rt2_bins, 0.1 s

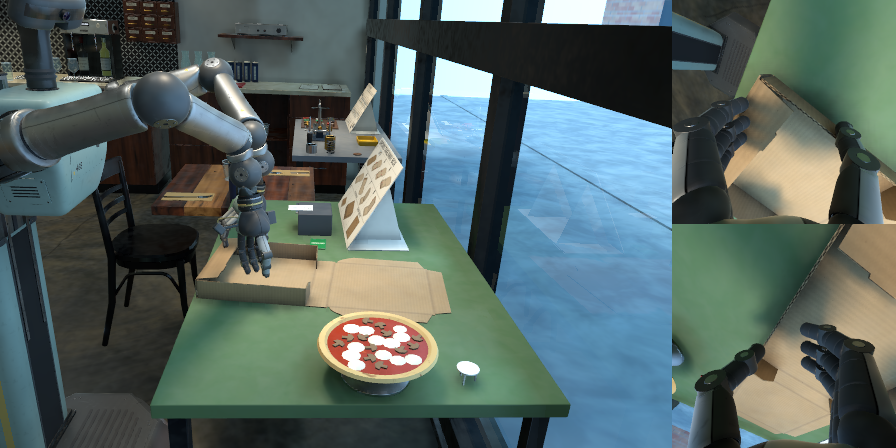R 555 -105 887, 15 -15 -98, -46 86 -21, 41, tips 0 -32 145, 23 27 146, 0 27 147, -23 28 147. L 485 121 864, -23 2 -97, 89 41 -20, 102, tips 0 72 146, 23 -48 146, 0 -48 146, -23 -53 146. Base. Camera 656 -1282 1459, 6 93 -36, 100 -5 4

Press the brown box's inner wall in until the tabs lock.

0 123 132 130 129 128 158 175 128 128 128 128 128 128 128 128 128 128 128 128 128 128 128 128 128 128 50 128 128 128 128 128 128 128 128 128 128 128 128 128 128 128
